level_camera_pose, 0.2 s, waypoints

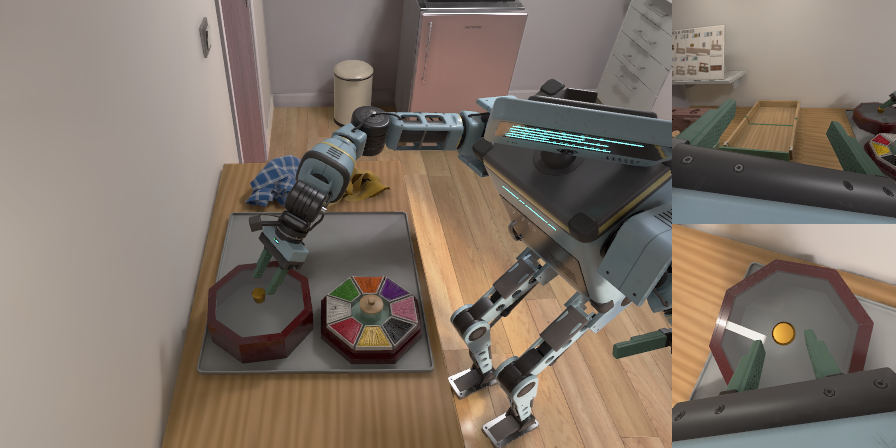R -153 843 742, -45 84 -31, -57 0 82, 48. L 412 582 347, -97 7 -21, -18 30 94, 110. Base. Camera 970, 0 67 74, 100 0 0
R462711435455584469443500582048 L603645337403507479482530594110 B500500500

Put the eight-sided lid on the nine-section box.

R461712435455584469443500582048
